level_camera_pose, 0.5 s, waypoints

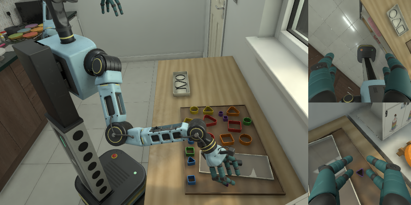R 210 713 447, 51 77 -40, -62 0 -79, 30, tips 19 -23 131, 19 23 131, -19 23 131, -19 -23 131. L -281 298 1313, 0 100 0, 73 0 -68, 112, tips 19 66 131, 19 -66 131, -19 -66 131, -19 66 131. Base. Camera 775, -6 60 79, 99 10 0
R552678362551577460438500421030t500500500i500500500m500500500r500500500 L430575578500600500573500432112t500500500i500500500m500500500r500500500 B500500500

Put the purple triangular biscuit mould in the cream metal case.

R552683362551576460438500421014t500503500i500496500m500496500r500504500
